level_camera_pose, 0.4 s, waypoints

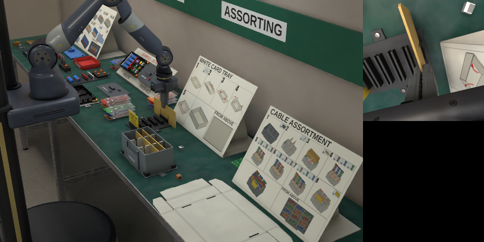R -77 921 2047, -1 100 1, 86 0 51, 2. Base. Camera 1000, 0 44 90, 100 0 0
R481730762499600501586500551002 B500500500

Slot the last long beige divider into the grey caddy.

R480725761499600501586500551000
